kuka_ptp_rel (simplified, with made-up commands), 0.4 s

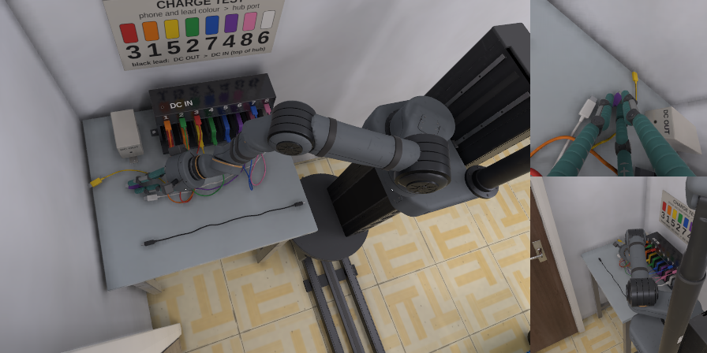R joints -46 72 79 80 -8 -41 109, 767 -127 21, 80 -19 -57, 55 -14 82, 19. Torso joints 788. Base. Camera 678 267 960, -27 -32 -91, -94 30 17

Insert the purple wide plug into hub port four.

PTP_REL {A1 -4.95, A2 2.68, A3 -4.20, A4 3.32, A5 6.37, A6 1.34, A7 -3.13}
GRIP(0.1)
